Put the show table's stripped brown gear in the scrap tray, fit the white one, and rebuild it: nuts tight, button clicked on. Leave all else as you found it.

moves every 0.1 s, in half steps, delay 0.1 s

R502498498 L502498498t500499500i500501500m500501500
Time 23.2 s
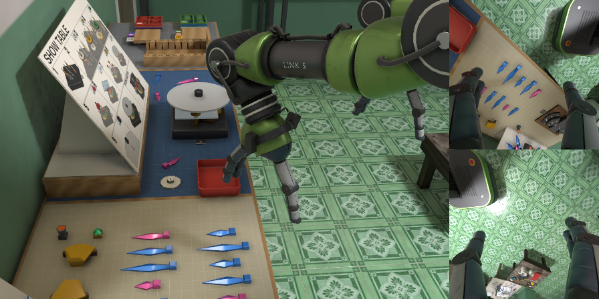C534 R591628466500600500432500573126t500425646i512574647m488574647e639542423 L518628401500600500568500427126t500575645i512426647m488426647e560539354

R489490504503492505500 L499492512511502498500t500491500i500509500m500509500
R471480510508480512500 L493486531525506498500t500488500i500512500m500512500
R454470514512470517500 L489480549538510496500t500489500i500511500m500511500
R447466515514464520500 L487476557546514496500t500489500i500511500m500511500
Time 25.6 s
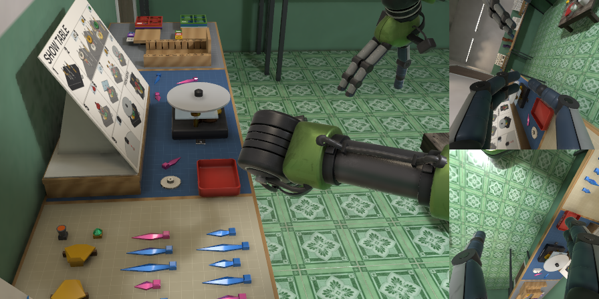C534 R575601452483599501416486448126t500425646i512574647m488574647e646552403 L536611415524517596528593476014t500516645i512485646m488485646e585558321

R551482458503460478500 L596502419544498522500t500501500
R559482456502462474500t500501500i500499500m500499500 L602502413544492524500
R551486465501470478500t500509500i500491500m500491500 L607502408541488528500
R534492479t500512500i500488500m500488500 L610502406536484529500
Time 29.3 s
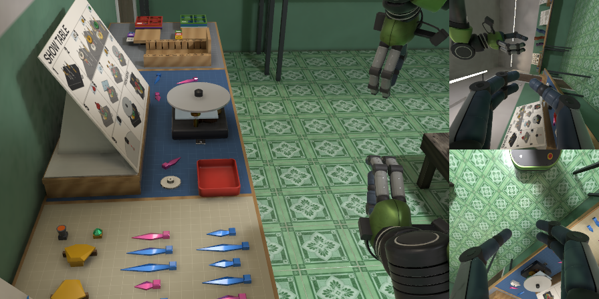C534 R580601455500600500441500419039t500471645i512528646m488528646e651559413 L563614399505482598501598518016t500517645i512484647m488484647e627561313

B534458541
B537455544
B539452547
B541449550
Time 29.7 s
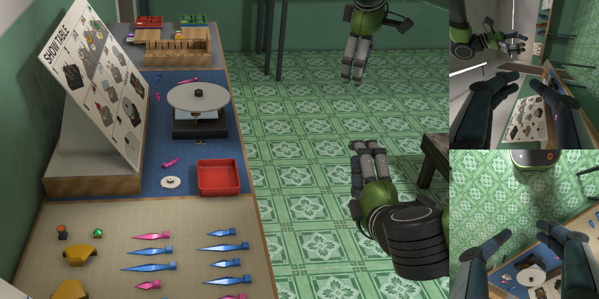C534 R567601468500600500452500412039t500471645i512528646m488528646e644559435 L558614411493482598499598518016t500517645i512484647m488484647e632561333

B542447552
B544446553
B545445554
B546444556
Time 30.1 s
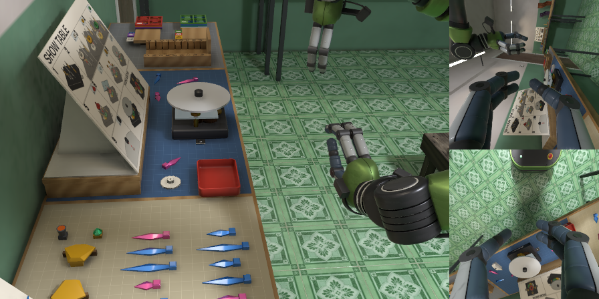C534 R553601481500600500465500406039t500471645i512528646m488528646e631559461 L551614423479482596496598517016t500517645i512484647m488484647e636561359

R498500500 B546444556
B546444555
B545445554
B544446554
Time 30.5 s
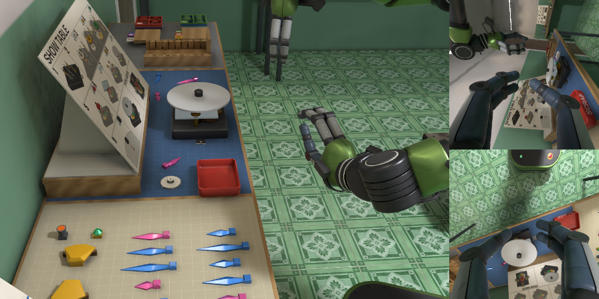C534 R530601495500600500483500401039t500471645i512528646m488528646e613559487 L539614437461482591493598516016t500517645i512484647m488484647e635561387

B543447552
B541449549
B538452547
B536455544
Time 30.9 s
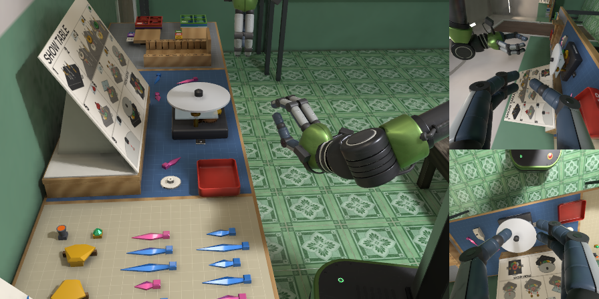C534 R509601503500600500498500400039t500471645i512528646m488528646e592559509 L527614448448482584491598515016t500517645i512484647m488484647e630561413

B533459541
B530462537
B527466533
B523470529
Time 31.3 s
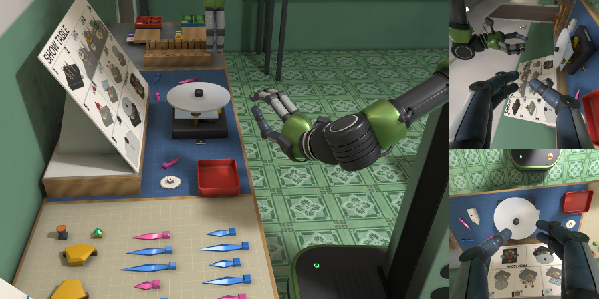C534 R492601507500600500510500401039t500471645i512528646m488528646e574559523 L517614454438482577489598514016t500517645i512484647m488484647e623561433

B519475525
B516480520
B512485514
B507490509
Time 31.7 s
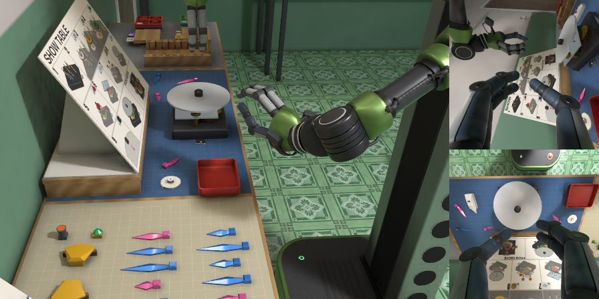C534 R483601508500600500517500402039t500471645i512528646m488528646e562559530 L511614457433482572488598513016t500517645i512484647m488484647e618561444

B503495505
hold
hold
hold
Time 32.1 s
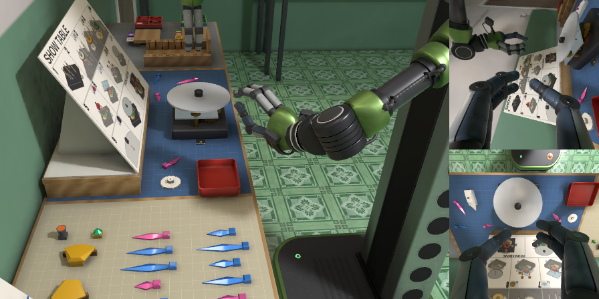C534 R481601508500600500519500402039t500471645i512528646m488528646e559560532 L510614457432482571488598513016t500517645i512484647m488484647e617561447

hold
hold
hold
hold
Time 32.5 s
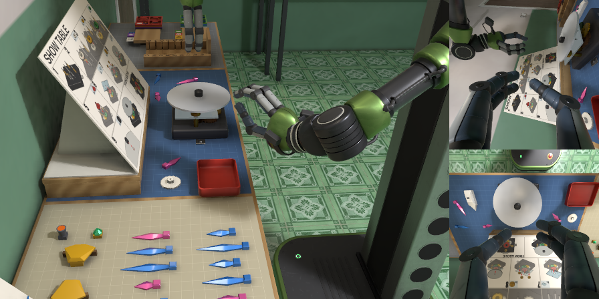C534 R481601507500600500519500402039t500471645i512528646m488528646e559559532 L510614457432482571488598513016t500517645i512484647m488484647e617561447

hold
R508498510500484500500t500501500i500499500m500499500
R512502519500468500500t500503500i500498500m500498500
R516516528500456500500t500501500i500500501m500500501
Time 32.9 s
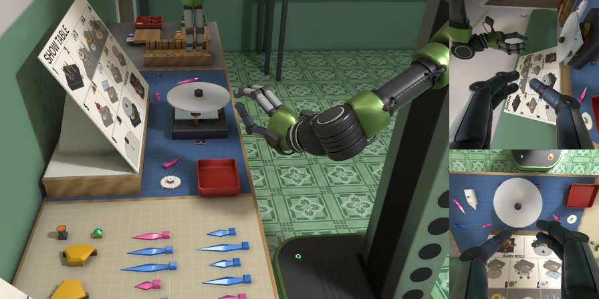C534 R482601508500600500523500403039t500471645i512527646m488527646e559560532 L510614457432482571488598513016t500517645i512484647m488484647e617561447

R516534528500452500500i500500501m500500501
R515558524500450502500i500501500m500501500
R511578515500450502500
R508590510500450502500
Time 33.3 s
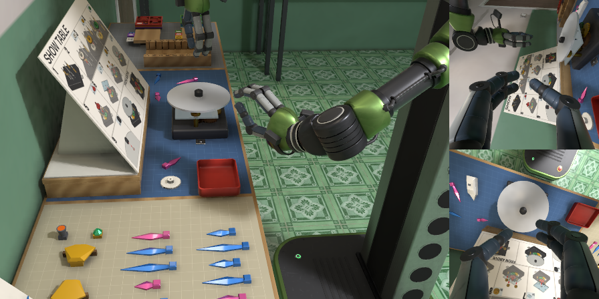C534 R484607512501600500549500413038t500472645i512527647m488527647e566562537 L510614457432482571488598513016t500517645i512484647m488484647e617561447

R505590505500452502500
R503582503500452502500
R503570503500454502500
R503558503500460502500
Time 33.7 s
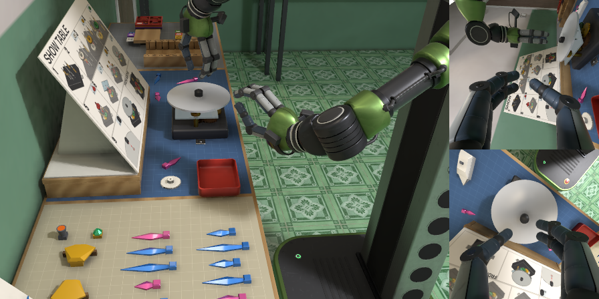C534 R484622513501600500571500430038t500472645i512527647m488527647e573563540 L510614457432482571488598513016t500517645i512484647m488484647e617561447

R504548501500470502500
R502530500500482502500
hold
R502504500
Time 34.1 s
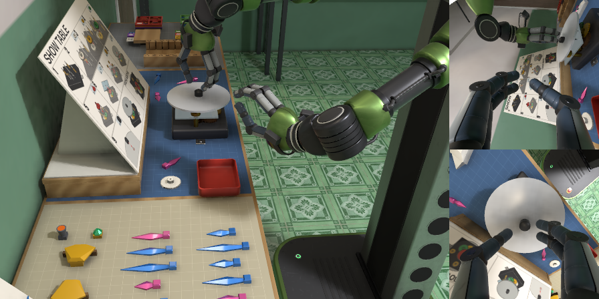C534 R484630513500600500582500442038t500472645i512528647m488527647e575563542 L510614457432482571488598513016t500517645i512484647m488484647e617561447

hold
hold
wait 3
R500498500
hold
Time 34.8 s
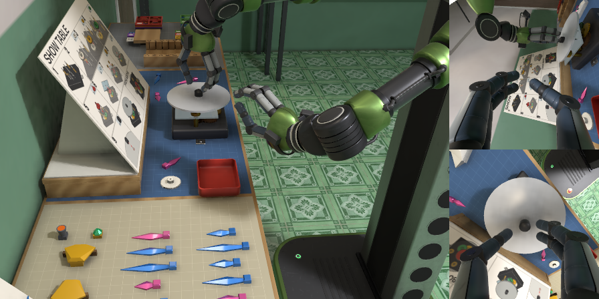C534 R484630513500600500582500443038t500472645i512528647m488528647e575563542 L510614457432482571488598513016t500517645i512484647m488484647e617561447

hold
hold
R502510500
R502518500
R502526500
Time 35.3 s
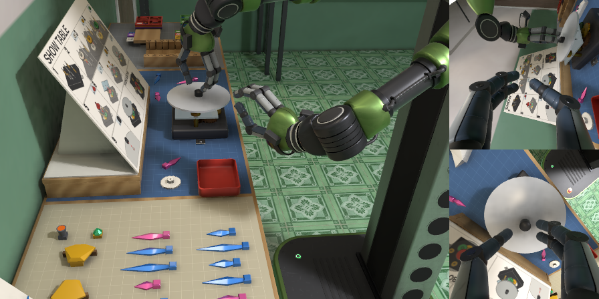C534 R484630513500600500582500443038t500472645i512528647m488527647e575563542 L510614457432482571488598513016t500517645i512484647m488484647e617561447

R502526500
R502524500
R502518500
hold
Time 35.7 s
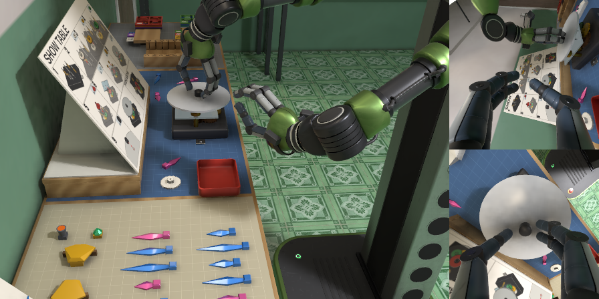C534 R484635513500600500582500443038t500472645i512528647m488527647e575563541 L510614457432482571488598513016t500517645i512484647m488484647e617561447

hold
Ri500499500m500499500
hold
hold
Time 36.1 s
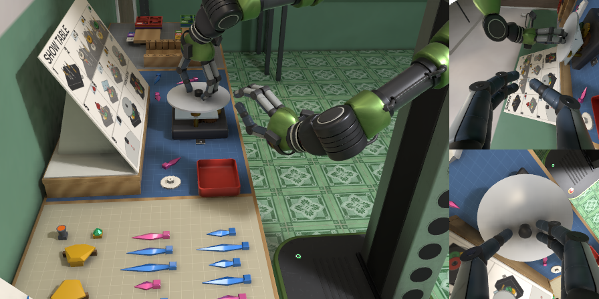C534 R484636513500600500582500443038t500472645i512527646m488527647e574563541 L510614457432482571488598513016t500517645i512484647m488484647e617561447

hold
R502500500t500504500i500496500m500496500
Ri500495500m500495500
Rt500505500m500495500
Rt500505500i500495500m500495500
Ri500495500m500495500
Rt500504500m500495500
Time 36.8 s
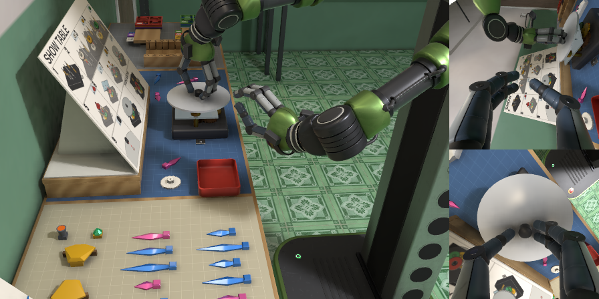C534 R484636513500600500582500443028t500477645i512522646m488522646e574563541 L510614457432482571488598513016t500517645i512484647m488484647e617561447

Rt500504500i500495500m500495500
Rt500504500i500495500m500495500
Rt500504500m500495500
Rt500504500i500495500m500495500
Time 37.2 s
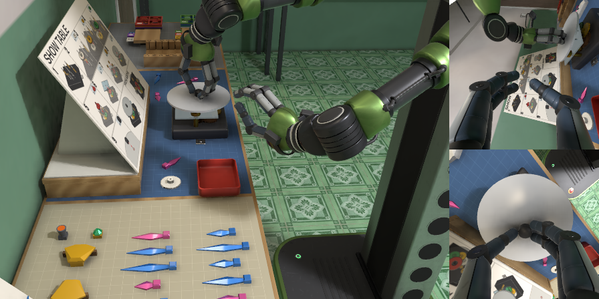C534 R484636513500600500582500443019t500481645i512518646m488517646e574563541 L510614457432482571488598513016t500517645i512484647m488484647e617561447

Rt500499500i500501500m500495500
Rt500506497i500495498m500496498
Rt500519491i500486494m500487494
Rt500529484i500477489m500479489
